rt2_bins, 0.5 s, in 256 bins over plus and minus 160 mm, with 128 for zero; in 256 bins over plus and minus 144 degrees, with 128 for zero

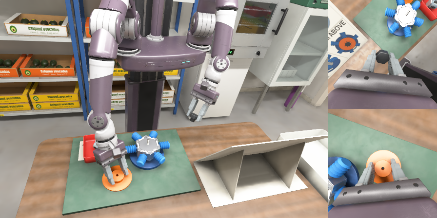R 464 -336 34, 39 14 -91, 33 -94 -1, 47. L 389 -2 169, 19 -39 -90, -91 -42 -1, 36. Base. Camera 876 -433 656, -69 40 -60, 42 90 12

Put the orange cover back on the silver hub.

0 128 128 153 128 128 128 155 128 128 128 128 128 128 254 128 128 128
